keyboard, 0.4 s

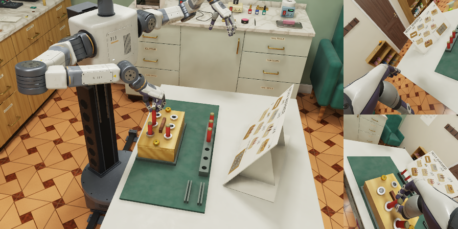R -61 774 1121, 0 100 0, 94 0 33, 10, tips 15 33 124, 24 58 125, 6 58 125, -10 42 56, -22 42 51. L 254 617 1590, 0 100 0, -78 0 62, 96, tips 15 12 123, 21 -106 124, 4 -106 125, -13 -107 122, -28 -104 102. Base. Camera 1810, 1 58 81, 100 -2 0

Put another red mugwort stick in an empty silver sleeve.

R> a1 f22 s1 x10
